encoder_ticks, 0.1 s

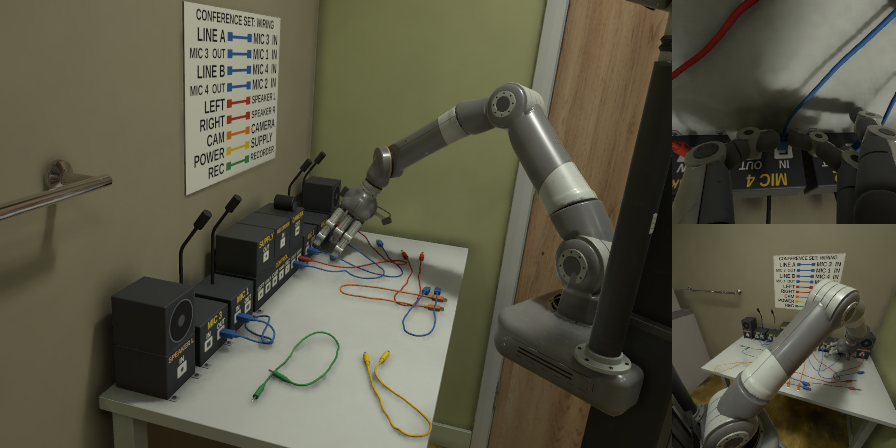R joints 13 41 19 86 2 41 -145, 774 89 32, 34 33 -88, -59 80 7, 8, tips 0 -17 158, 30 94 177, 0 14 161, -30 94 176. Torso joints 562. Camera -430 1059 574, 74 -60 -30, -61 -79 7
2198,2515,2265,3024,2068,2511,394,8,0,-17,158,30,94,177,0,14,161,-30,94,176,562

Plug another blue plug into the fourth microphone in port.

2187,2522,2257,3003,2050,2535,389,0,0,-10,154,30,94,177,0,4,155,-30,94,177,562
